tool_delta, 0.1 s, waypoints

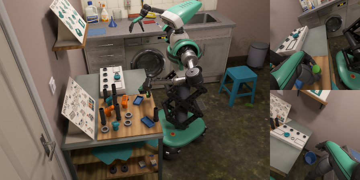R -24 758 1990, 1 98 -20, -100 -1 -10, 96, tips 15 -12 123, 21 106 124, 4 106 125, -13 107 122, -28 104 102. L 40 1058 1407, 21 97 12, 53 -1 -85, 16, tips 15 -24 124, 15 -66 125, 7 -44 69, -10 -41 61, -21 -40 55. Base. Camera 1118, -3 58 81, 100 6 0

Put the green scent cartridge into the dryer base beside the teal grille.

R500500501500500500500 L502458480500500501485t500496499i500504500m500500501r500501500l500500500 B501500500
